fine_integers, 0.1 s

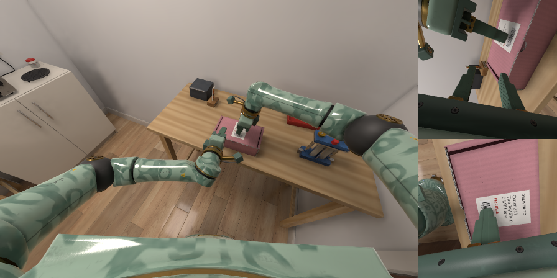R 549 -117 911, 5 15 -99, 95 -30 0, 0. L 494 -40 951, 91 -28 -31, -29 10 -95, 40. Base. Head 2 53. Camera 125 2 1410, 60 2 -80, 4 -100 0
54869,-11736,91051,-24552,-17988,-2007,0,49369,-4022,95078,-12342,16919,-12225,3978,0,0,0,358,9251

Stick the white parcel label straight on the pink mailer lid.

54698,-11612,89543,-24528,-17962,-1964,15,49426,-4016,95014,-12358,16940,-12209,3978,5,-8,2,351,9250
